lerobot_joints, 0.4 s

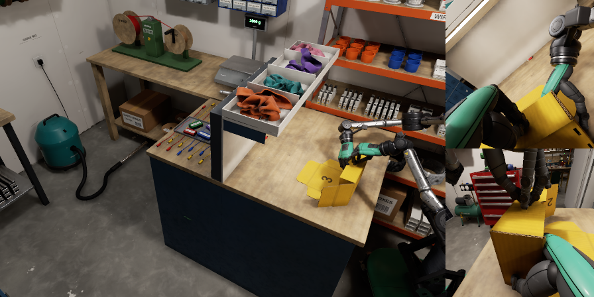R joints 39 48 -36 70 112 -87 -41, 439 -240 910, -52 40 -76, 55 84 6, 12, tips 15 35 122, 21 62 124, 4 63 124, -12 64 122, -28 66 109. L joints 53 0 -62 95 14 -78 41, 477 -180 1013, 19 -10 -98, -85 49 -21, 0, tips 11 -45 119, 21 -44 123, 4 -49 124, -12 -51 122, -28 -85 109. Torso joints 318. Base. Camera 1021 976 1982, 5 -77 -63, -100 -7 1
{"right_j1.pos": 38.7, "right_j2.pos": 47.6, "right_j3.pos": -36.0, "right_j4.pos": 70.0, "right_j5.pos": 111.8, "right_j6.pos": -86.9, "right_j7.pos": -41.0, "right_grip.pos": 13, "right_thumb_x.pos": 14.6, "right_thumb_y.pos": 35.0, "right_thumb_z.pos": 122.2, "right_index_x.pos": 20.9, "right_index_y.pos": 61.9, "right_index_z.pos": 123.7, "right_middle_x.pos": 4.3, "right_middle_y.pos": 62.6, "right_middle_z.pos": 123.5, "right_ring_x.pos": -12.2, "right_ring_y.pos": 63.9, "right_ring_z.pos": 121.8, "right_little_x.pos": -27.6, "right_little_y.pos": 66.0, "right_little_z.pos": 109.0, "left_j1.pos": 53.0, "left_j2.pos": -0.4, "left_j3.pos": -61.6, "left_j4.pos": 94.6, "left_j5.pos": 14.1, "left_j6.pos": -77.7, "left_j7.pos": 40.9, "left_grip.pos": 0, "left_thumb_x.pos": 11.1, "left_thumb_y.pos": -44.6, "left_thumb_z.pos": 119.3, "left_index_x.pos": 20.7, "left_index_y.pos": -43.9, "left_index_z.pos": 123.4, "left_middle_x.pos": 3.9, "left_middle_y.pos": -49.1, "left_middle_z.pos": 123.8, "left_ring_x.pos": -12.2, "left_ring_y.pos": -50.5, "left_ring_z.pos": 121.5, "left_little_x.pos": -27.9, "left_little_y.pos": -85.0, "left_little_z.pos": 109.4, "t1.pos": 317.8, "forward.pos": 0.0, "left.pos": 0.0, "turn_left.pos": 0.0}

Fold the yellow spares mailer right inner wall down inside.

{"right_j1.pos": 38.4, "right_j2.pos": 47.7, "right_j3.pos": -35.7, "right_j4.pos": 69.9, "right_j5.pos": 112.0, "right_j6.pos": -86.5, "right_j7.pos": -41.6, "right_grip.pos": 0, "right_thumb_x.pos": 17.0, "right_thumb_y.pos": 54.5, "right_thumb_z.pos": 115.8, "right_index_x.pos": 20.6, "right_index_y.pos": 49.9, "right_index_z.pos": 121.0, "right_middle_x.pos": 4.3, "right_middle_y.pos": 57.1, "right_middle_z.pos": 122.1, "right_ring_x.pos": -12.2, "right_ring_y.pos": 58.4, "right_ring_z.pos": 121.8, "right_little_x.pos": -27.6, "right_little_y.pos": 60.4, "right_little_z.pos": 109.0, "left_j1.pos": 52.6, "left_j2.pos": -0.2, "left_j3.pos": -61.9, "left_j4.pos": 94.2, "left_j5.pos": 14.1, "left_j6.pos": -77.3, "left_j7.pos": 41.0, "left_grip.pos": 0, "left_thumb_x.pos": 19.2, "left_thumb_y.pos": -77.6, "left_thumb_z.pos": 101.3, "left_index_x.pos": 18.7, "left_index_y.pos": -28.0, "left_index_z.pos": 113.6, "left_middle_x.pos": 4.8, "left_middle_y.pos": -39.7, "left_middle_z.pos": 119.4, "left_ring_x.pos": -12.3, "left_ring_y.pos": -51.0, "left_ring_z.pos": 121.6, "left_little_x.pos": -27.9, "left_little_y.pos": -84.9, "left_little_z.pos": 110.1, "t1.pos": 317.6, "forward.pos": 0.1, "left.pos": 0.0, "turn_left.pos": 0.0}
